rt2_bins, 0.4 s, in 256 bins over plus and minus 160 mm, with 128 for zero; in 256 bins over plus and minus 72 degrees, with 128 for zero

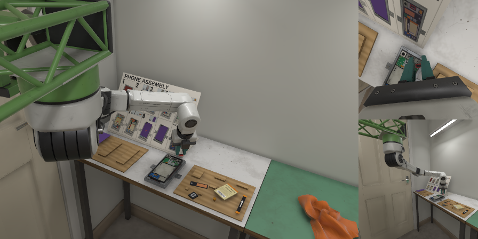R 881 -111 868, 30 16 -94, 46 -89 0, 20. Base. Camera -99 -337 1597, 84 21 -50, 27 -96 6

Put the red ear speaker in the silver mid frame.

0 134 142 120 128 128 75 205 128 128 128
